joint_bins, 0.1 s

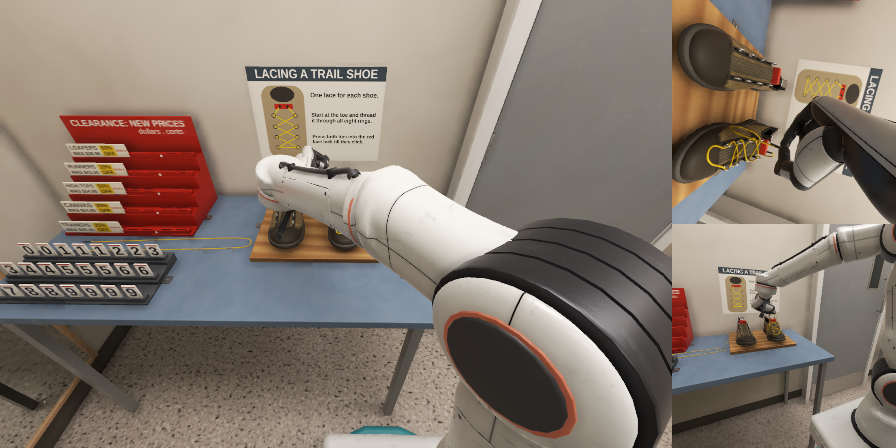R joints -34 4 106 -88 50 11, 676 177 190, 51 -68 -53, 80 59 1, 0, tips 24 58 154, 26 75 157, 9 64 89, -15 60 80, -31 60 72. Torso joints 309. Base. Camera 27 159 587, 78 1 -63, 2 -100 0

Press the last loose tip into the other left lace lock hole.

125 137 129 97 145 136 0 128 128 128 128 128 128 128 128 128 128 128 128 128 128 128 128 128 128 128
